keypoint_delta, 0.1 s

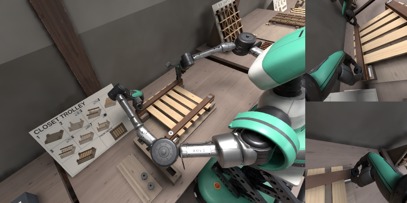R 110 626 782, -3 100 1, -10 -1 99, 13, tips 15 26 124, 15 66 125, 6 43 67, -10 40 60, -21 40 54. L -138 626 551, 0 100 -1, -50 -1 -86, 13, tips 17 -27 124, 15 -66 125, 6 -44 65, -9 -41 57, -21 -40 52. Base. Camera 758, -7 73 68, 99 10 0

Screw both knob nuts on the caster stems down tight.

R500499499504501497499501506t500499500i500501500m500500502r500500502l501500501 L501500500499499496500499506t500501500i500499500m500500502r500500501l500501502 B500500500
